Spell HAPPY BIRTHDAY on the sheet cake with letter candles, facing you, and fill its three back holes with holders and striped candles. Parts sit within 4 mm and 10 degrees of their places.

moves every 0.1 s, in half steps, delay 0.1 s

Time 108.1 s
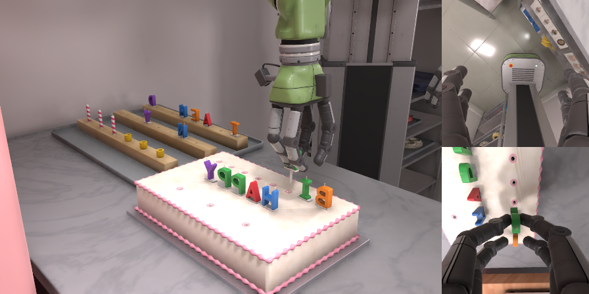C523 R529577417506600493576500565005t518489646i518511648m482519647r482481647e543529495 L624571476500600500400500505126t518574647i518426647m482426647r482574647e654529545

R498504504505502496500
R497508505506502492500
R494508505508504491500
R495508504
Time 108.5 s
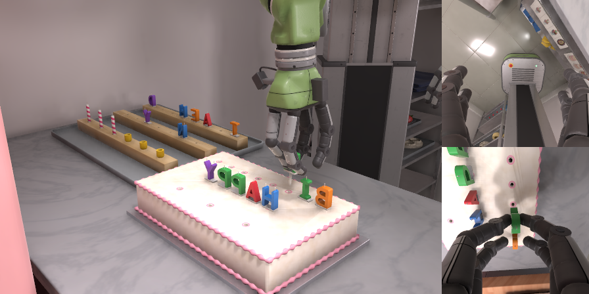C523 R528578417510599498577493564005t518489646i518511648m482519647r482481647e541527493 L624571476500600500400500505126t518574647i518426647m482426647r482574647e654529545

R500508503
R503508503
R503510503
R503510503
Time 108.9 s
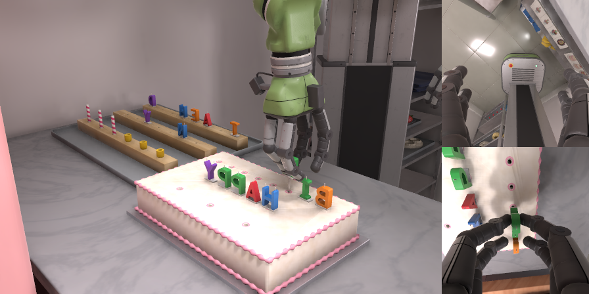C523 R528581417511599499577492563005t518489646i518511648m482519647r482481647e541527493 L624571476500600500400500505126t518574647i518426647m482426647r482574647e654529545

R501510502
R500510503
R500510503
R501508502
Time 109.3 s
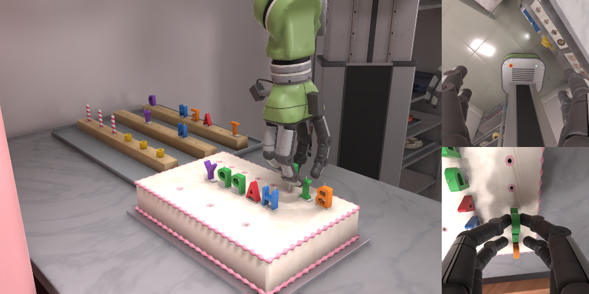C523 R528583417511599499577492563005t518489646i518511648m482519647r482481647e541527493 L624571476500600500400500505126t518574647i518426647m482426647r482574647e654529545

R501508502
R503510503
R501510504
R500510503
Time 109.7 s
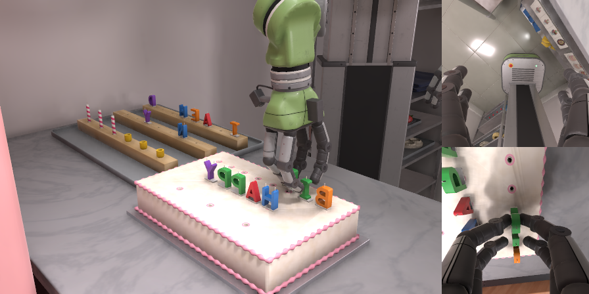C523 R528586417511599499577492563005t518489646i518511648m482519647r482481647e541528493 L624571476500600500400500505126t518574647i518426647m482426647r482574647e654529545

R501508502
hold
hold
hold
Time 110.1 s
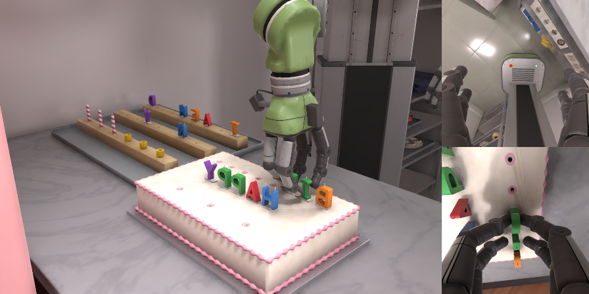C523 R528587417511599499577492563005t518489646i518511648m482519647r482481647e541528493 L624571476500600500400500505126t518574647i518426647m482426647r482574647e654529545

hold
hold
R500498503
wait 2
Rt500499500i500503500
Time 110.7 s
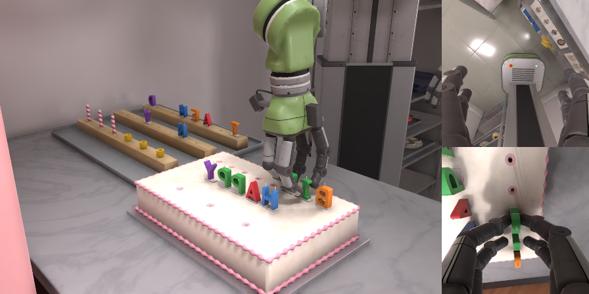C523 R528587417511599499577492563005t518489646i518511648m482519647r482481647e541528493 L624571476500600500400500505126t518574647i518426647m482426647r482574647e654529545

Rt500487499i500507499
Rt500490498
Rt500488499i500507499
Rt500498501i500505500
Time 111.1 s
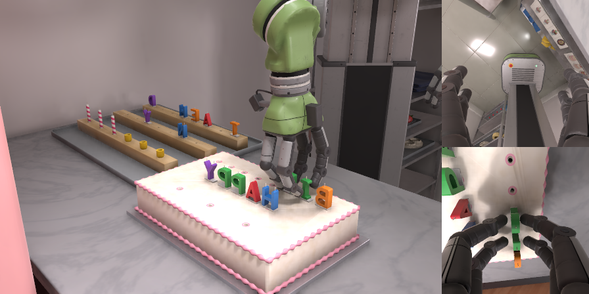C523 R528587417511599499577492563021t518479645i518516647m482519647r482481647e541528493 L624571476500600500400500505126t518574647i518426647m482426647r482574647e654529545

Rt500502502i500503500
Ri500501500
hold
Rt500501500
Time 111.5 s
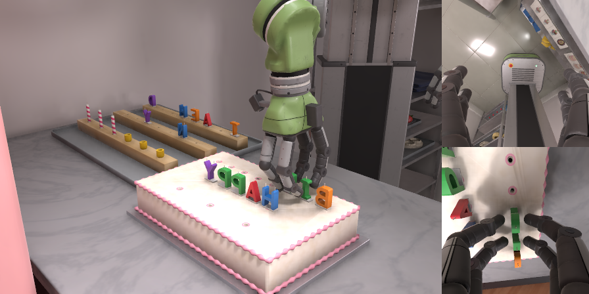C523 R528587417511599499577492563024t518480647i518520647m482519647r482481647e541528493 L624571476500600500400500505126t518574647i518426647m482426647r482574647e654529545

hold
hold
R501470504
R499444511
R489446543496500498500
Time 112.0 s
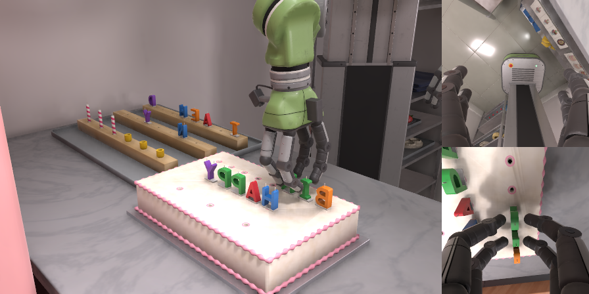C523 R527581418511599498577493563024t518480647i518520646m482519647r482481647e541528494 L624571476500600500400500505126t518574647i518426647m482426647r482574647e654529545

R477464576495500497500
R465480596493500495500
R454490598495498497500
R448498597495498497500
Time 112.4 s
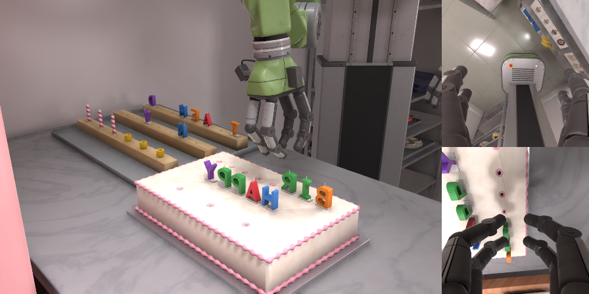C523 R520576435513599492577495564024t518480647i518520646m482519647r482481647e539537509 L624571476500600500400500505126t518574647i518426647m482426647r482574647e654529545

R447500593495500497500
R446502591495500497500
R444500593495500497500
R447502596495498497500
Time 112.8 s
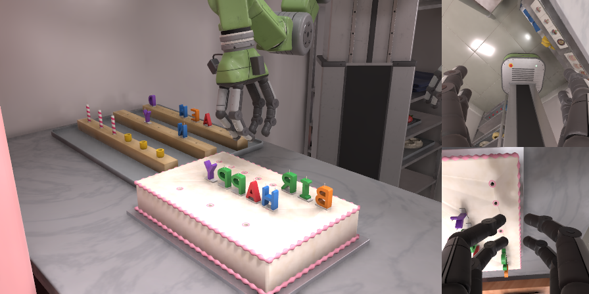C523 R508576454515598487577496564024t518480647i518520646m482519647r482481647e537542523 L624571476500600500400500505126t518574647i518426647m482426647r482574647e654529544

R451502597495498497500
R459504601495500497500
R467506602495500497500
R481510606495500497500
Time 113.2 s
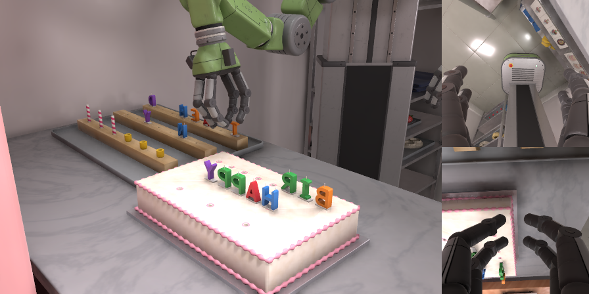C523 R498577475518597482576498565024t518480647i518520646m482519647r482481647e539544536 L624571476500600500400500505126t518574647i518426647m482426647r482574647e654529544

R497510606495500497500
R515510607495498497500
R528510604495498497500
R542512598495500497500
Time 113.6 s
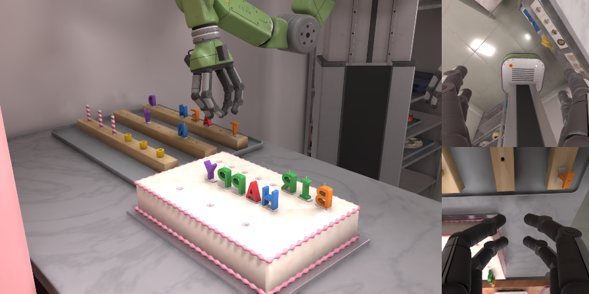C523 R500579497520595477576500565024t518480647i518520646m482519647r482481647e549545549 L624571476500600500400500505126t518574647i518426647m482426647r482574647e654529544

R550516589495500497500
R543526565
R531534541499498498500
R517526520
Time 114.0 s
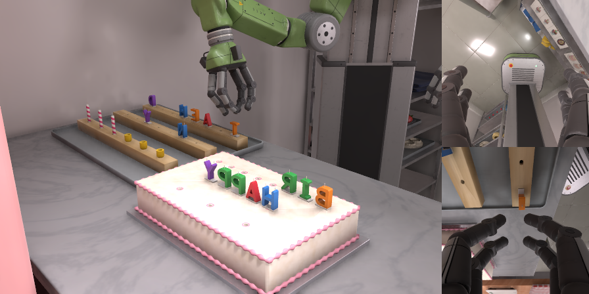C523 R508584511521594474576501565024t518480647i518520646m482519647r482481647e562546557 L625571476500600500400500505126t518574647i518426647m482426647r482574647e654529544

R505510506500500497500
hold
hold
R501512502
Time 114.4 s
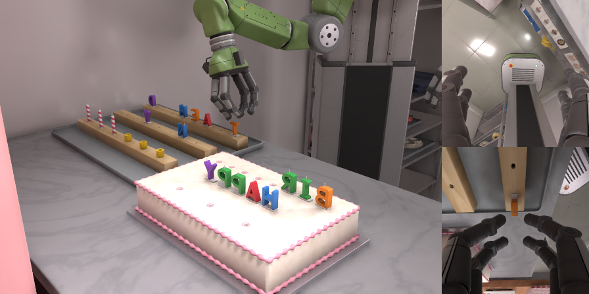C523 R508586511523594474576500565024t518480647i518520646m482519647r482481647e563547557 L624571476500600500400500505126t518574647i518426647m482426647r482574647e654529544

R503524503e505506503
R501526502e507504502
R500524503
R501514502
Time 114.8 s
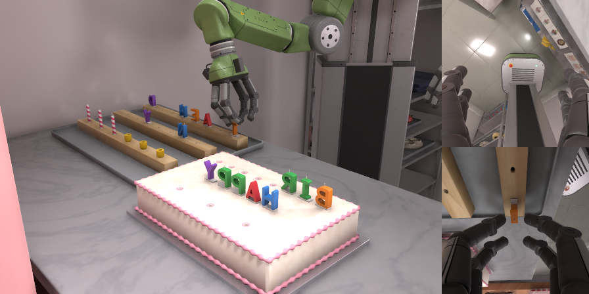C523 R508591512523594474576500565024t518480647i518520646m482519647r482481647e564548557 L624571476500600500400500505126t518574647i518426647m482426647r482574647e654529544

hold
hold
hold
Rt500510500i500493501
hold
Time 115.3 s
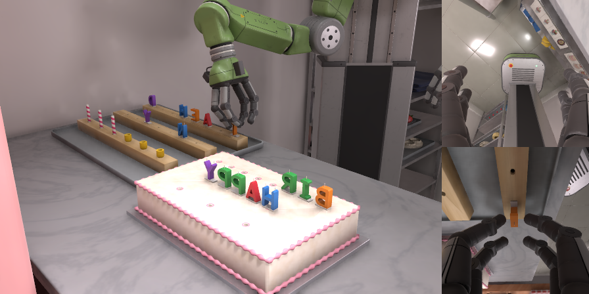C523 R509591512523594474576500565020t518482647i518519647m482519647r482481647e564548557 L624571476500600500400500505126t518574647i518426647m482426647r482574647e654529544

Ri500492500
Ri500494499
Ri500495499
Rt500503500i500492498
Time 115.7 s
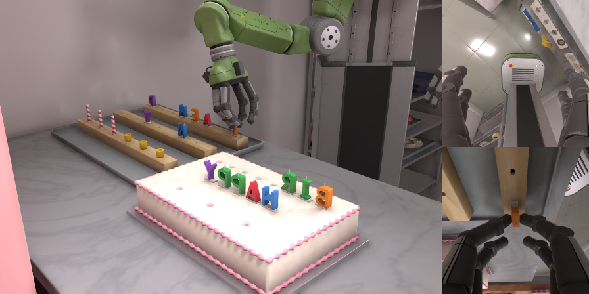C523 R509591512523594474576500565008t518489647i518512647m482519647r482481647e564548557 L624571476500600500400500505126t518574647i518426647m482426647r482574647e654529544

Rt500504499i500490497
Rt500506498i500489496
Rt500508497i500489496
Rt500509496i500489495
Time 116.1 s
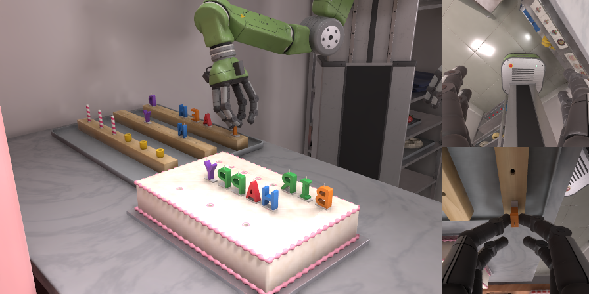C523 R509591512523594474576500565006t518489648i518510647m482519647r482481647e564548557 L624571476500600500400500505126t518574647i518426647m482426647r482574647e654529544

Rt500510495i500488495
hold
hold
R501490502
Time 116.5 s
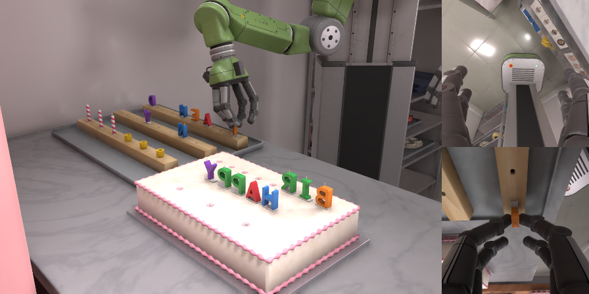C523 R509591512523594474576500565005t518490647i518511647m482519647r482481647e564548557 L624571476500600500400500505126t518574647i518426647m482426647r482574647e654529544

R501478502
R501468502
R501456502
R499434498
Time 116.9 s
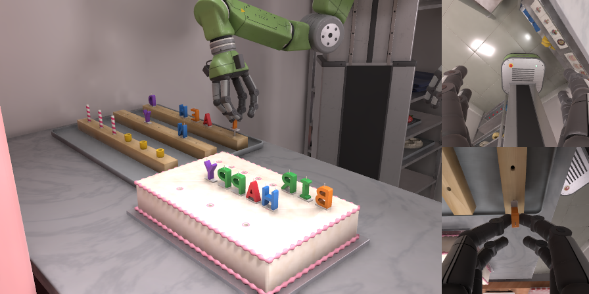C523 R508585512522594474576500565005t518490647i518511647m482519647r482481647e563545557 L624571476500600500400500505126t518574647i518426647m482426647r482574647e654529544

R496418493
R479426465
R465444435
R462462412
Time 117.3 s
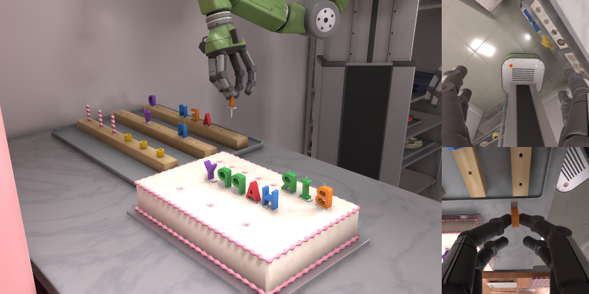C523 R505570504523594474576500565005t518490647i518511647m482519647r482481647e555535553 L625571476500600500400500505126t518574647i518426647m482426647r482574647e654529544

R468474402
R482480396498500501500
R498482393
R515486395
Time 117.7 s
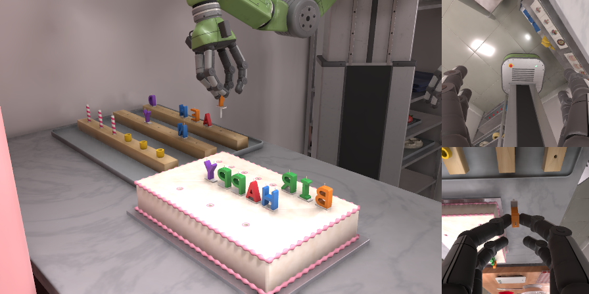C523 R500566482523594475576499566005t518490647i518511647m482519647r482481647e542535543 L624571476500600500400500505126t518574647i518426647m482426647r482574647e654529544

R527490397
R537492400
R542494400
R547496399
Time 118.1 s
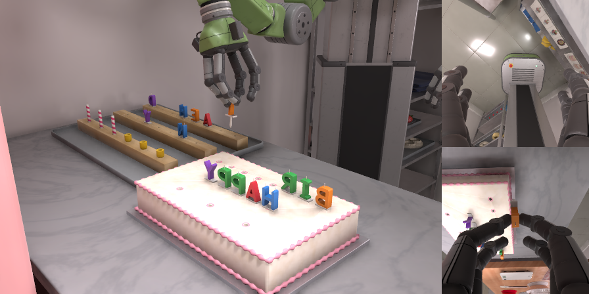C523 R508564460523594475576499565005t518490647i518511647m482519647r482481647e537538530 L624571476500600500400500505126t518574647i518426647m482426647r482574647e654529544

R548498401
R546498402
R545498404
R539506403
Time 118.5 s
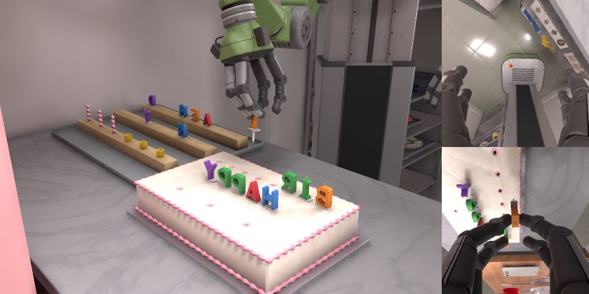C523 R517565439523594475576499565005t518490646i518511647m482519647r482481647e537537517 L624571476500600500400500505126t518574647i518426647m482426647r482574647e654529544

R532518409
R519534438
R509544470
R504532492
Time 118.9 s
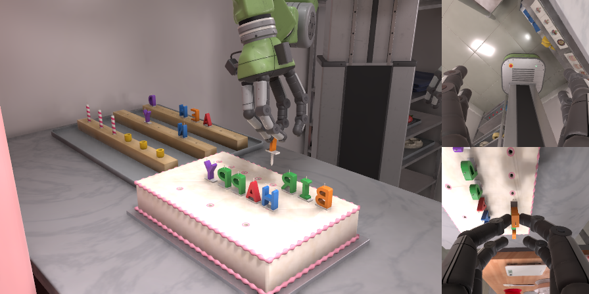C523 R522571425523594475575499566005t518490646i518511647m482519647r482481647e537536508 L624571476500600500400500505126t518574647i518426647m482426647r482574647e654529545

hold
R501500502
R501500502
hold
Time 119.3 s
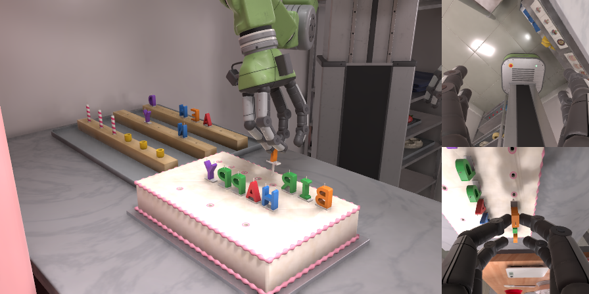C523 R522573425522594474576500565005t518490646i518511647m482519647r482481647e537537509 L624571476500600500400500505126t518574647i518426647m482426647r482574647e654529545

R500504500503498497500
R499508498505498493500
R497508500505500493500
R500508503503500495500
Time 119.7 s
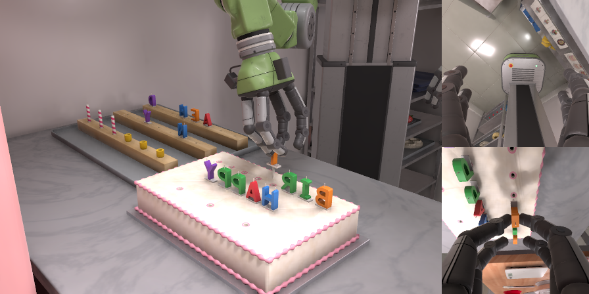C523 R522575424526594477575495566005t518490646i518511647m482519647r482481647e536536507 L624571476500600500400500505126t518574647i518426647m482426647r482574647e654529545

R503508503
R503510503
R501510502
R501510502
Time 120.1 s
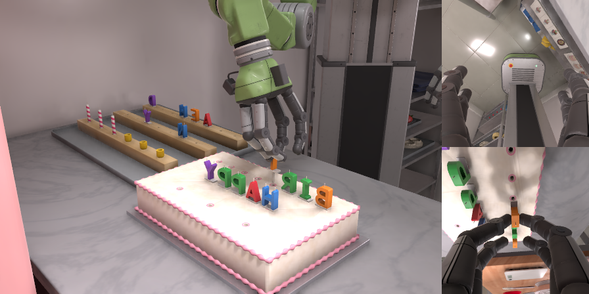C523 R521577425527594478575494566005t518490646i518511647m482519647r482481647e536536507 L624571476500600500400500505126t518574647i518426647m482426647r482574647e654529545

R501510502
R503510503
R503510503
R501510502
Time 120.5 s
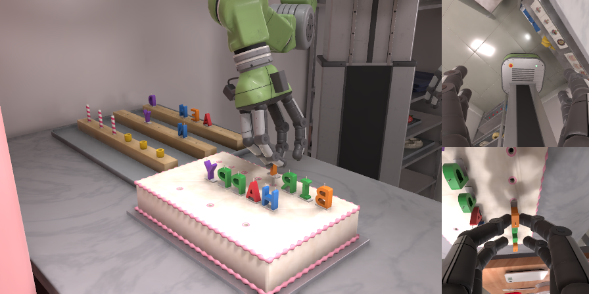C523 R522580425527594478575494566005t518490646i518511647m482519647r482481647e536536507 L624571476500600500400500505126t518574647i518426647m482426647r482574647e654529545

R501508502
R503508503
R503510503
R501510502
